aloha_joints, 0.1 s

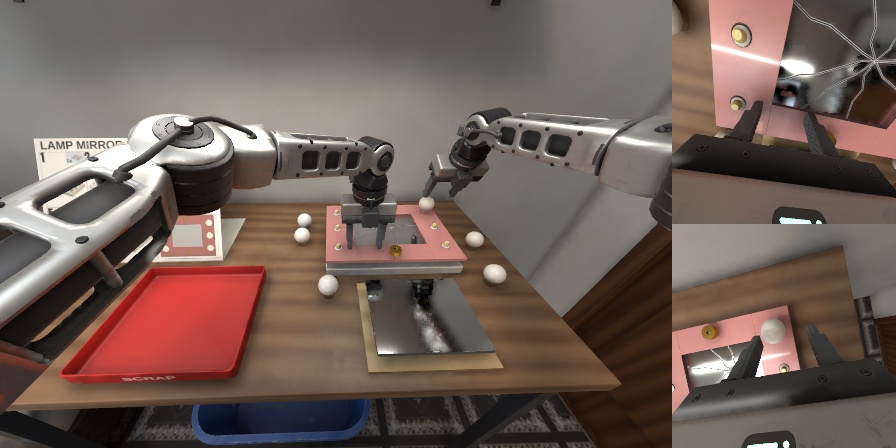R joints 103 22 -114 46 -75 59 16, 697 -217 895, 45 6 -89, 13 -99 0, 62. L joints 101 -3 -113 52 113 -79 58, 537 -17 832, 0 0 -100, 13 -99 0, 58. Torso joints 287. Base. Head 6 36. Camera 125 9 1176, 81 8 -58, 10 -100 0
[1.756, -0.049, -1.969, 0.905, 1.974, -1.376, 1.012, 0.53, 1.794, 0.376, -1.983, 0.795, -1.312, 1.028, 0.272, 0.57, 0.287, 0.000, 0.000, 0.000, 0.100, 0.620]

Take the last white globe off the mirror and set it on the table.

[1.732, -0.052, -1.980, 0.901, 1.966, -1.356, 1.007, 0.53, 1.737, 0.326, -1.992, 0.764, -1.358, 0.910, 0.318, 0.57, 0.286, 0.000, 0.000, 0.000, 0.100, 0.619]
